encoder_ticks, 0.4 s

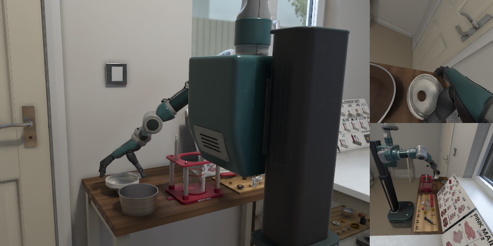R joints 101 10 -132 83 102 -16 9, 567 114 59, -1 0 -100, 49 87 0, 96, tips 15 -26 115, 21 119 115, 4 120 117, -13 120 113, -28 117 93. Torso joints 677. Base. Camera -461 449 445, 86 -49 -18, -49 -87 2
3192,2156,547,2997,3208,1871,2150,96,15,-26,115,21,119,115,4,120,117,-13,120,113,-28,117,93,677,0,0,2048

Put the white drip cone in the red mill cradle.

3176,2159,554,2992,3182,1869,2163,96,15,-26,115,21,119,115,4,120,117,-13,120,113,-28,117,93,677,0,0,2048
